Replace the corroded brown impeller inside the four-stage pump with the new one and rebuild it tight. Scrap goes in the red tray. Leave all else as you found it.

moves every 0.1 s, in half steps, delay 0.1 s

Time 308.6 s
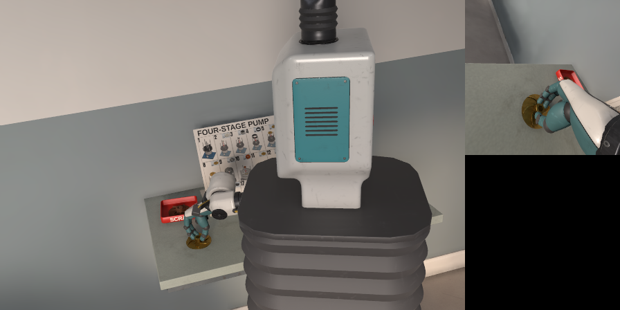C525 R460711565500600501419500558015t516534622i523565625m506563623r490540562l479539556e553645522

R498494500t501508498r500500497l500500498
R498486498r500500497l500500498
R498476500t501511497i499492498m500495498
R498466498
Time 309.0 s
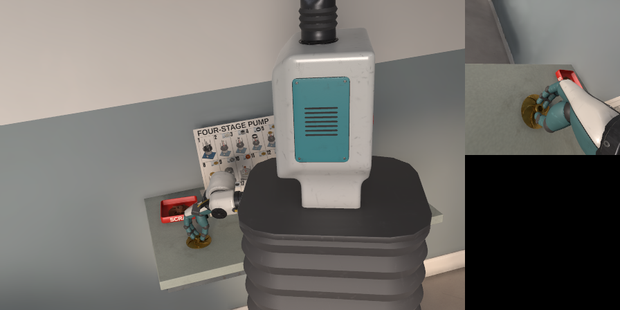C525 R460709565500600501419500558016t516533623i524564625m506563624r490540559l479539553e554645523

R498470498m500494498r500501498l500501499
R498480498t501512496
Rt501515495i498491498m500494498
Rt502517494i498490497m500493497r499501499l500501499
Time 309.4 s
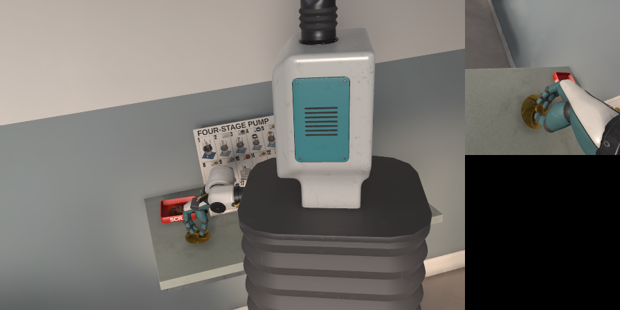C525 R460705565500600501419500558015t516533623i524564625m506562624r491541557l479540552e555645523

Rt502518494m500492497
Ri499489497r499502499l500501499
hold
R498496500
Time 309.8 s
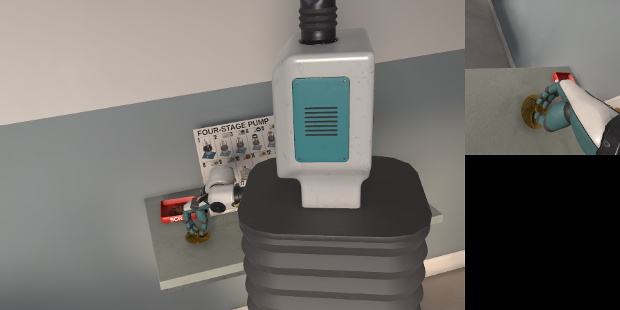C525 R460705565500600501419500558014t516533623i524564625m506562624r490542556l478541551e555645523

R496496499
hold
hold
hold
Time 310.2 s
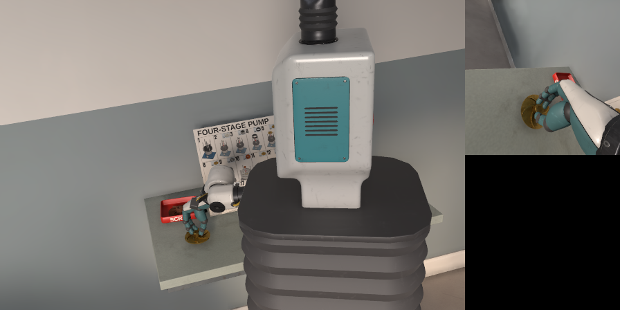C525 R460705565500600501419500558014t516533623i524564625m506562624r490543556l478541551e554645523

R500480498
R500462500498500502500
R495436507498504502500
R489418516500508500500
R480398529500514500500
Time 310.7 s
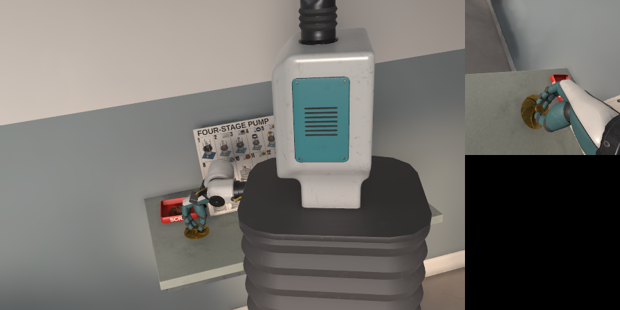C525 R459697566499600500420500560014t516533623i524564625m506562624r490543556l478541551e555644527

R476388540500516500500
R471380545500518500500
R471382545500520498500
R471382543500520498500
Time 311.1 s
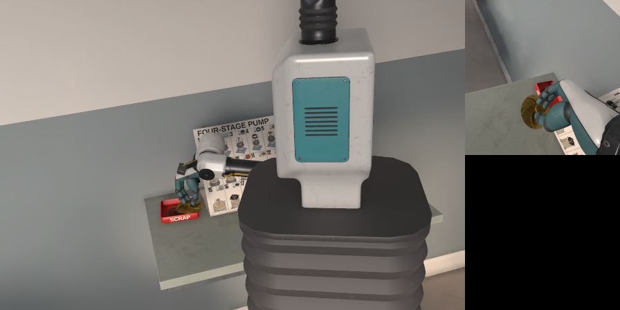C525 R455676574499600500427500568014t516533623i524564625m506562624r490543556l478541551e548642538

R473380544500520500500
R473380544500520500500
R473384544500520500500
R474388542500518500500
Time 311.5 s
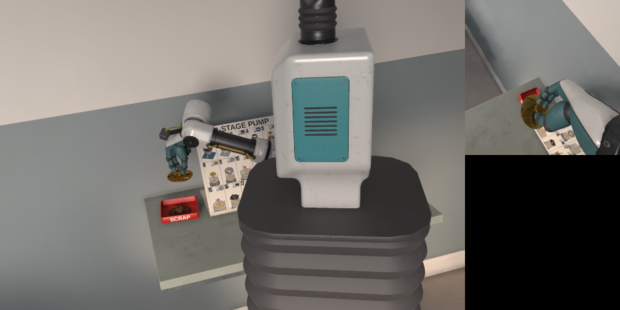C525 R450654583500600500437500578014t516533623i524564625m506562624r490543556l478541551e536636550

R477400536500516498500
R483424527500512498500t503518494i497489496l500501500
R488444518502508500500
R497472507502504500500
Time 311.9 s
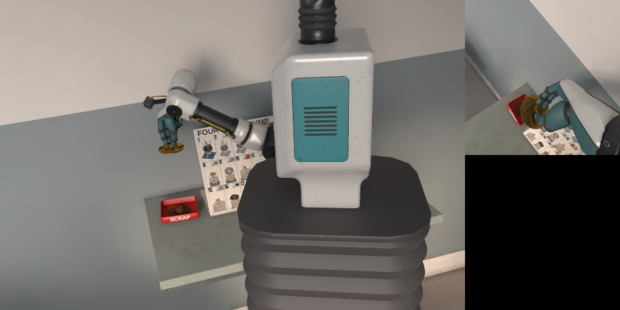C525 R445637590500600499445501584014t516533623i524564625m506562624r490543556l478542551e525631555

R500486502
hold
hold
hold
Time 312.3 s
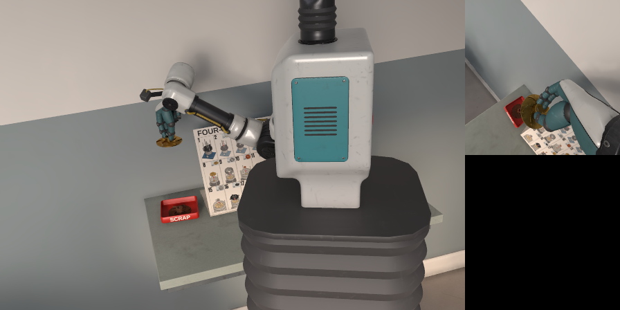C525 R445634591500600500446500584014t517533624i523564625m506561624r490543556l478542551e524630556

hold
R501496496
R501496494
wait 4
B495499499
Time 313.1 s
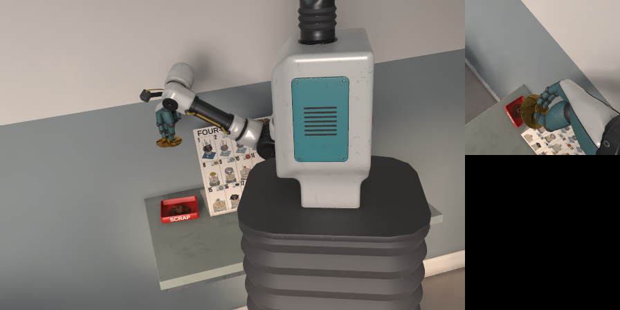C525 R445634590500600500446500584014t517533624i523564625m506561624r490543556l478542551e524631555

Rt500518493 B487498498
B477496496
B468494494
B459492492
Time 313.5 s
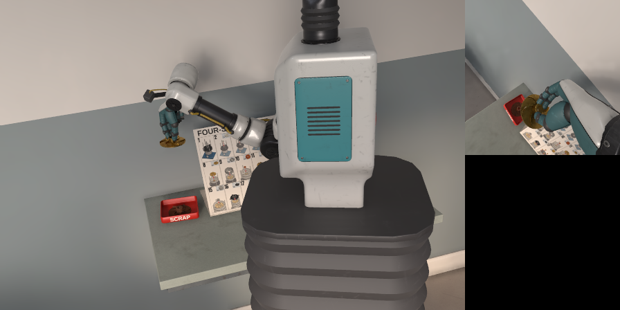C525 R451635591500600500447500585014t516533623i523564625m506562624r490543556l478542551e534630556

B451491491
B445490490
B440490490
R499496496 B436489489
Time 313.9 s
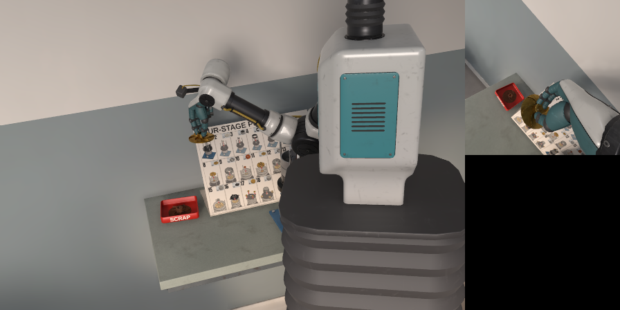C525 R477634593500600500449500586014t516533623i523564625m506562624r490543556l478542551e559630556

B433489488
B432488487
B431488487
B433488488
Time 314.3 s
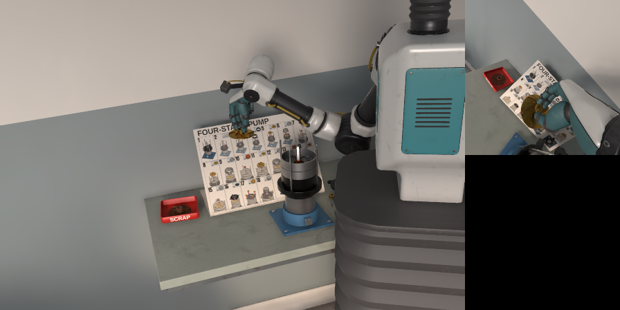C525 R509634594500600500452500588014t516533623i523564625m506562624r490543556l478542551e590631554

B435489488
B441489489
B447490490
B453492492
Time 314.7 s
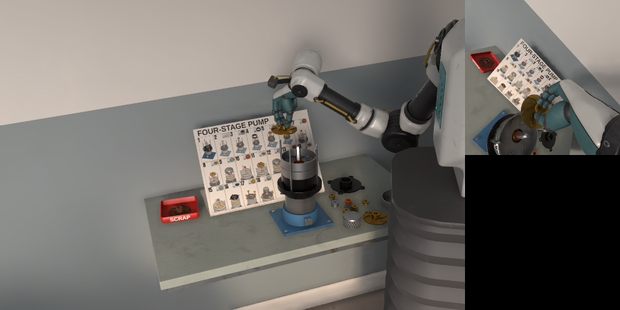C525 R541634595500600500455500589014t516533623i523564625m506562624r490543556l478542551e618631552

B460493493
B470495495
B479496496
B489498498
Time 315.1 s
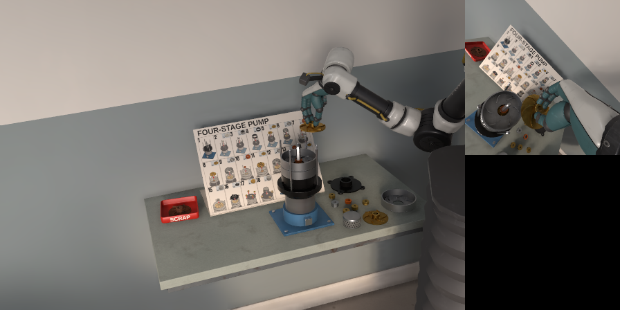C525 R559634594500600500456500590014t516533623i523564625m506562624r490543556l478542551e632631550

hold
hold
hold
hold
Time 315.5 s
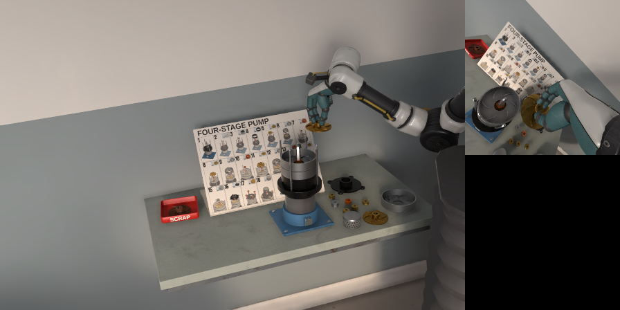C525 R559635595500600500457500590014t516533623i523564625m506562624r490543556l478542551e634631550

hold
hold
hold
hold
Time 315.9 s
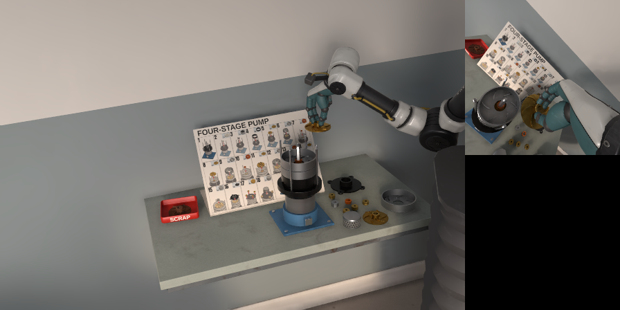C525 R560634595500600500457500590014t516533623i523564625m506562624r490543556l478542551e634631550

hold
R482500488
R463504479500498500500
R436510461500496500500
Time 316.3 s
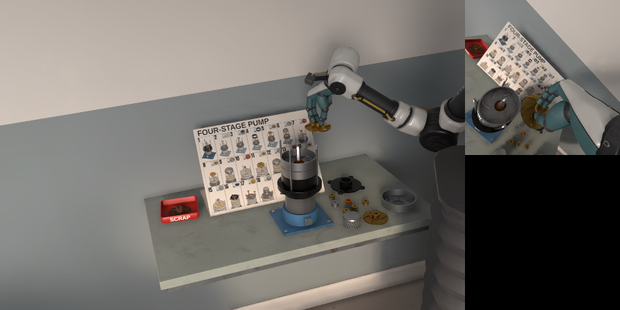C525 R558635594500600500457500590014t516533623i523564625m506562624r490543556l478542551e629632547

R421514454500494500500
R427520457500494500500
R453520470
R478514486502498500500
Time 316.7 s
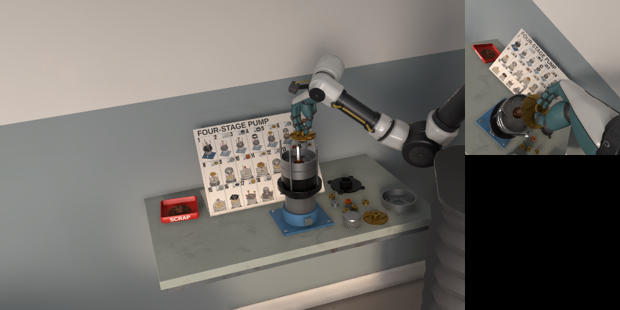C525 R544639586500600500453500588014t516533623i523564625m506562624r490543556l478542551e615634534

hold
hold
hold
hold
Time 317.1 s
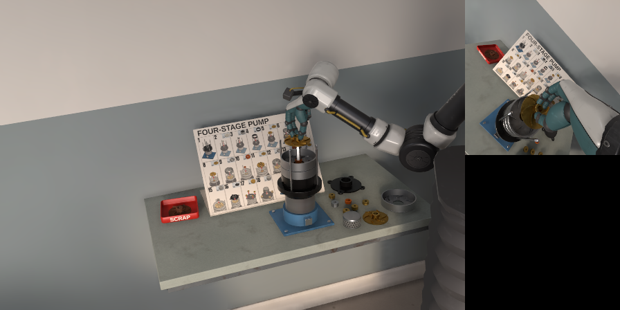C525 R543641586500600500453500588014t516533623i523564625m506562624r490543556l478542551e615634533

hold
hold
R503494496
hold
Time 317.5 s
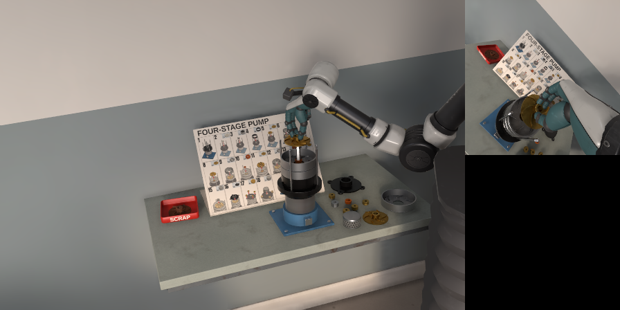C525 R543640585500600500453500588014t516533623i523564625m506562624r490543556l478542551e615634532

hold
hold
R502504498
R502514498
R502524498
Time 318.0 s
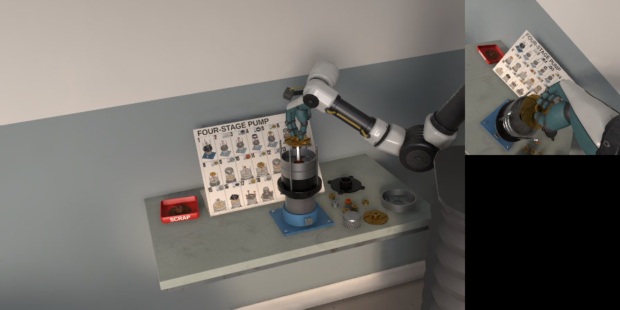C525 R543641586500600500453500588014t516533623i523564625m506562624r490543556l478542551e616635532

R503524496
R501516496t500517494i499489497
hold
hold
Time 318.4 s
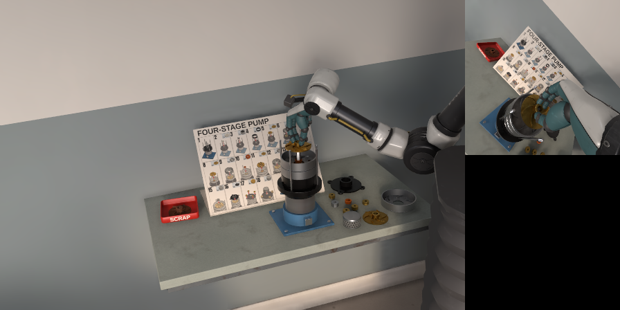C525 R543646586500600500453500588014t516533623i524564625m506562624r490543556l478542551e617636531

hold
R502508498
R502524498
R503536496
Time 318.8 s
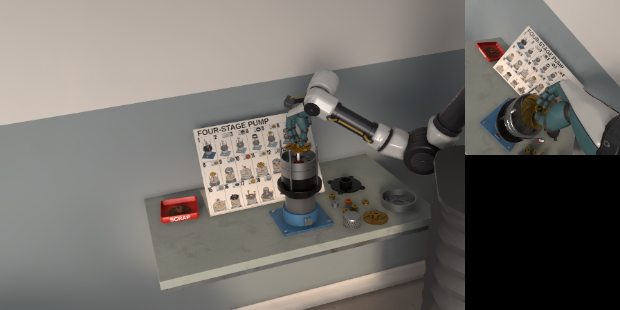C525 R543647586500600500453500588014t515533623i524563625m506562624r490543556l478542551e618636531

R501536496
R501532496
R500524498
R500510498
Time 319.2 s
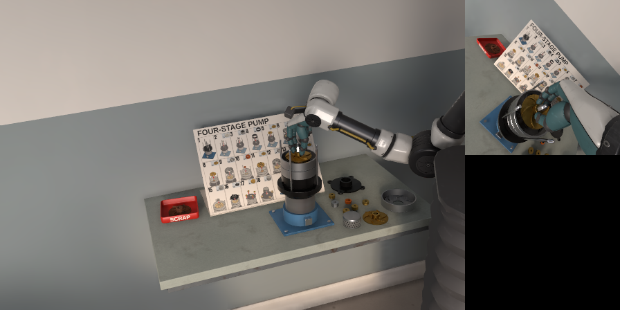C525 R543655585500600500453500588014t515533623i524563625m506562624r490543556l478542551e620638529

hold
hold
Rt501509497i499495498m500496498
R500498498498500500500t500499500i500499500m500499500
Rt500498500i500502500m500502500
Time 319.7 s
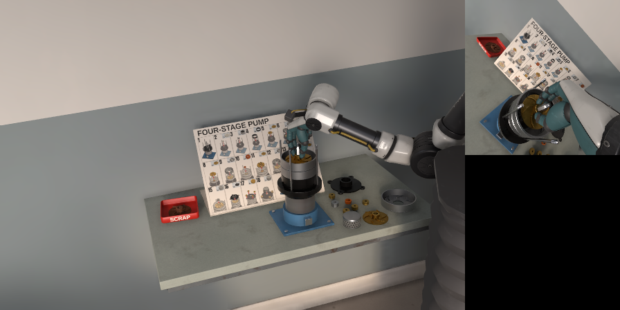C525 R543656586500600500453500588015t515533623i524564625m506562624r490543556l478542551e621638529

R500494498498500500500t500496500i500504500m500504500
R501480496498496500500t500493500i500507500m500508500r500499502l500499501
R500460498496492497500t500493501i500507500m500508501r501497503l501498505
R500438498496486497500i500503500m500505501r500498506l500499503
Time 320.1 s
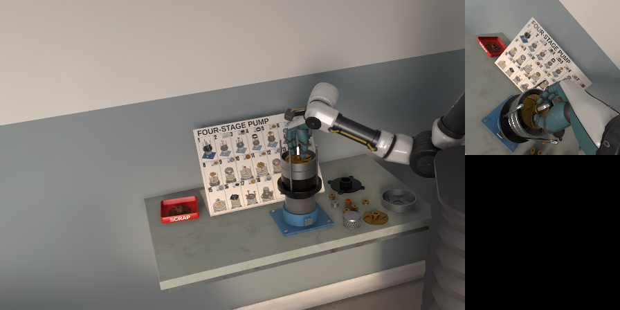C525 R543654585501600499452501587026t515527624i524569625m506568624r490542557l478542551e620637531

R502424498496484497500r500499504l501498505
R508412500496498497500l500500503
R519408506496518497500r500500502
R558436517494540497500r500500502l500500502
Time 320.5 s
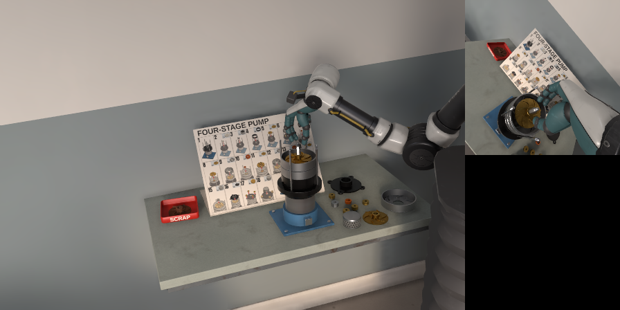C525 R544640586503600496448505585032t515523625i524571625m506571625r490541562l478540557e615632537

R599478527494552499500r500500502
R623514536494552499500r500500502
R627532537494544499500r500500502l501500501
R617552537494530497500r500500502
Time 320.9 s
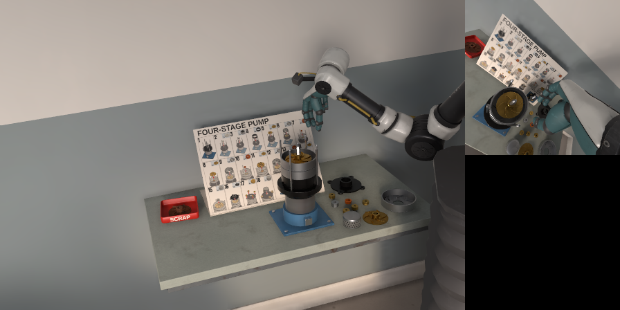C525 R562637591501600492477508597032t515523625i524571625m506571625r490540564l478540558e633631549

R606570531494514497500
R591582526494498499500l500499501
R579590521492486498500
R573596520492482498500
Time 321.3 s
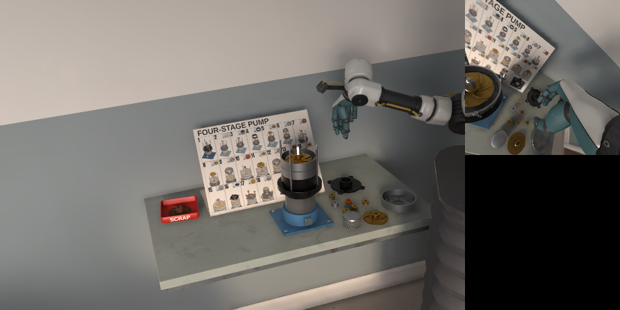C525 R583651598502599488484512598032t515523625i524571625m506571625r490540566l479539559e667615565

R575602521494480499500
R575602521494478499500
R575602523494478499500
R575602525496478499500
